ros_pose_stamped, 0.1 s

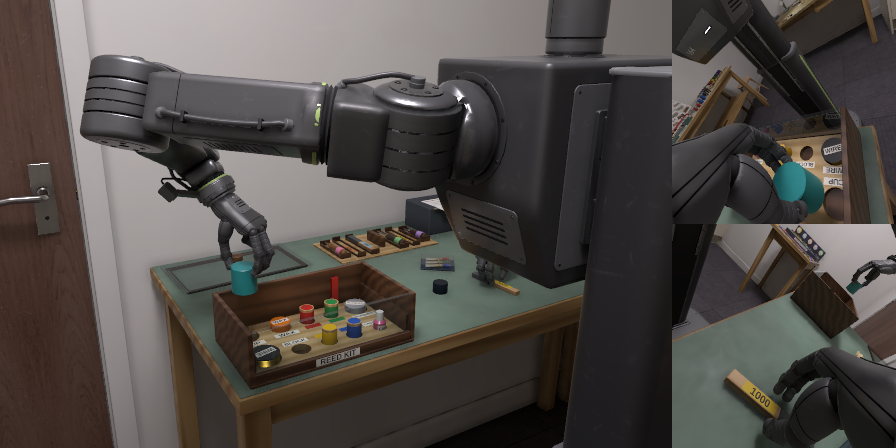R 412 -271 18, -1 1 -100, -8 100 1, 25, tips 13 21 104, 20 58 105, 6 59 105, -8 34 56, -18 33 50. L 428 275 144, 3 2 -100, 76 65 4, 36, tips 12 -15 104, 20 -64 105, 5 -63 105, -9 -36 47, -19 -35 43. Base. Camera -422 567 500, 84 -46 -31, -48 -88 0
right_pose: {position: {x: 0.4125, y: -0.2706, z: 0.0178}, orientation: {x: 0.042, y: -0.999, z: -0.004, w: 0.003}}
right_gripper: {position: 0.0251}
right_thumb: {thumb_x: 0.0125, thumb_y: 0.0207, thumb_z: 0.1043}
right_index: {index_x: 0.0199, index_y: 0.0581, index_z: 0.1053}
right_middle: {middle_x: 0.0057, middle_y: 0.0587, middle_z: 0.1051}
right_ring: {ring_x: -0.0083, ring_y: 0.0340, ring_z: 0.0555}
right_little: {little_x: -0.0179, little_y: 0.0327, little_z: 0.0502}
left_pose: {position: {x: 0.4280, y: 0.2755, z: 0.1437}, orientation: {x: 0.419, y: 0.908, z: 0.017, w: 0.008}}
left_gripper: {position: 0.0356}
left_thumb: {thumb_x: 0.0122, thumb_y: -0.0154, thumb_z: 0.1043}
left_index: {index_x: 0.0197, index_y: -0.0637, index_z: 0.1054}
left_middle: {middle_x: 0.0048, middle_y: -0.0635, middle_z: 0.1050}
left_ring: {ring_x: -0.0089, ring_y: -0.0355, ring_z: 0.0471}
left_little: {little_x: -0.0185, little_y: -0.0353, little_z: 0.0427}
base: {forward: 0.0000, left: 0.0000, turn_left: 0.000}

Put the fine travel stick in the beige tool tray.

right_pose: {position: {x: 0.4122, y: -0.2713, z: 0.0121}, orientation: {x: 0.042, y: -0.999, z: -0.004, w: 0.001}}
right_thumb: {thumb_x: 0.0124, thumb_y: 0.0206, thumb_z: 0.1043}
right_index: {index_x: 0.0198, index_y: 0.0572, index_z: 0.1049}
right_middle: {middle_x: 0.0052, middle_y: 0.0578, middle_z: 0.1046}
right_ring: {ring_x: -0.0091, ring_y: 0.0340, ring_z: 0.0555}
right_little: {little_x: -0.0175, little_y: 0.0327, little_z: 0.0501}
left_pose: {position: {x: 0.4279, y: 0.2756, z: 0.1438}, orientation: {x: 0.419, y: 0.908, z: 0.017, w: 0.008}}
left_gripper: {position: 0.0211}
left_thumb: {thumb_x: 0.0133, thumb_y: -0.0303, thumb_z: 0.1013}
left_index: {index_x: 0.0188, index_y: -0.0553, index_z: 0.1042}
left_middle: {middle_x: 0.0046, middle_y: -0.0561, middle_z: 0.1032}
left_ring: {ring_x: -0.0091, ring_y: -0.0358, ring_z: 0.0470}
left_little: {little_x: -0.0181, little_y: -0.0349, little_z: 0.0431}
